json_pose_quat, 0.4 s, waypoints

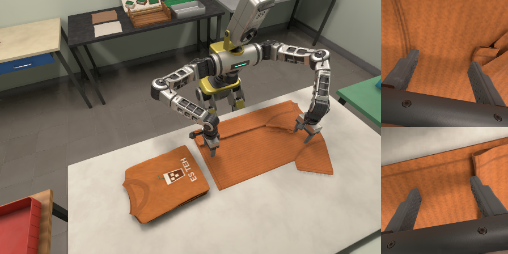R 428 -331 32, 0 0 -100, -100 0 0, 69. L 543 149 31, 0 0 -100, -100 0 0, 70. Base. Camera 933 -597 912, -60 20 -78, 37 93 -4
{"right": {"position": [0.428, -0.331, 0.032], "rotation": [0.001, -0.706, 0.708, -0.002], "gripper": 0.069}, "left": {"position": [0.543, 0.149, 0.031], "rotation": [0.000, 0.708, -0.706, 0.002], "gripper": 0.070}, "base": [0.000, 0.000, 0.000]}

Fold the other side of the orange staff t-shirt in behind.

{"right": {"position": [0.500, -0.295, 0.103], "rotation": [0.000, -0.706, 0.708, -0.002]}, "left": {"position": [0.605, 0.206, 0.101]}, "base": [0.001, 0.000, -0.001]}
